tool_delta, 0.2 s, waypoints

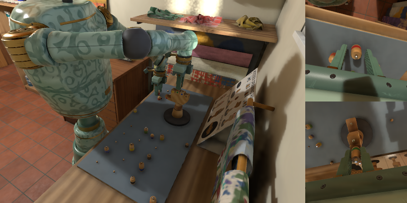R 144 413 723, -1 100 0, 48 0 88, 21. L 57 582 934, -1 100 0, 48 0 88, 42. Base. Camera 617, 2 58 82, 100 -4 0

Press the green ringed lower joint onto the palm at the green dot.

R500500501500500500514 L500501500500499500464 B500500500
